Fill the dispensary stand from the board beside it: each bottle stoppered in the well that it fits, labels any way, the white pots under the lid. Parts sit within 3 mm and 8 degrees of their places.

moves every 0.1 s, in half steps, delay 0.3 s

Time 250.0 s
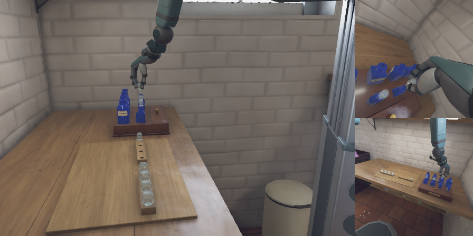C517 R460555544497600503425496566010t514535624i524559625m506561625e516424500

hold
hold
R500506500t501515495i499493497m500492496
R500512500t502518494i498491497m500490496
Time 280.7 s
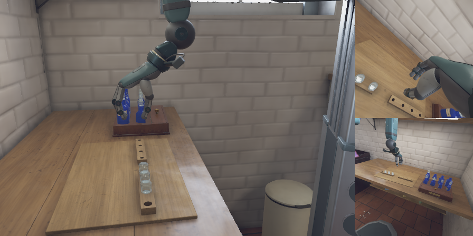C517 R471554430495600500401495489036t515521624i524572625m506572625e497414439

R528536401500474500500
R525546412500476500500
R519552432500482500500
R515552451498488501500
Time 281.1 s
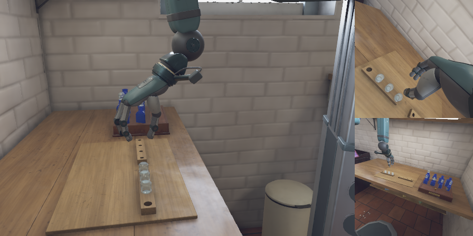C517 R477561407495600499405495468036t515521624i524572625m506572625e499420421

R510540470498494501500
R505526485
R503514493
R501504497500500500500
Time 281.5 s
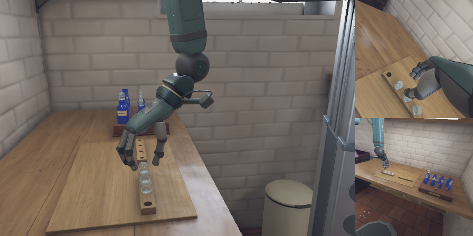C517 R481572394495600498410495457036t515521624i524572625m506572625e502431409

hold
hold
R502520499500498500500
R504538495
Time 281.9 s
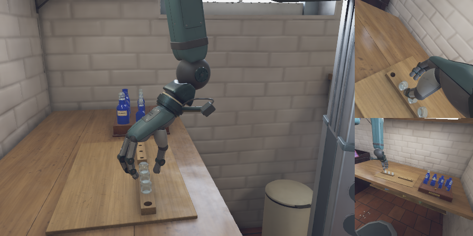C517 R481574393495600498410495456036t515521624i524572625m506572625e502435408

R502544496
R501538497
R500524500
R500508500
